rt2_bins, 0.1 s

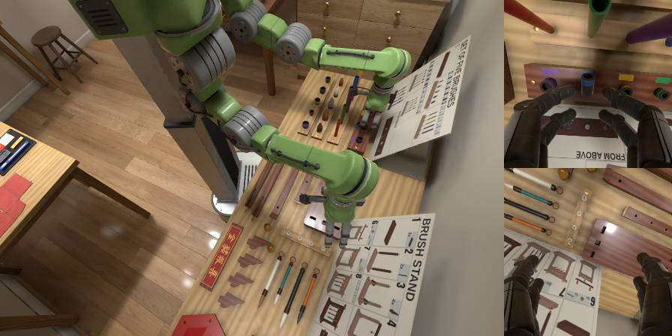R 383 -446 178, 0 0 -100, 0 100 0, 126, tips 18 -74 147, 18 74 147, -18 74 147, -18 -74 147. L 564 -30 67, 0 1 -100, 34 94 1, 33, tips 19 25 146, 18 -25 146, -18 -24 147, -18 24 146. Base. Camera 279 -664 866, -16 47 -87, 99 7 -15

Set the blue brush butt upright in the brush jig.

0 128 128 128 128 128 128 0 128 128 128 128 128 128 128 128 128 128 128 128 128 128 120 127 128 127 188 128 128 128 128 128 128 128 128 128 128 128 128 128 128 128
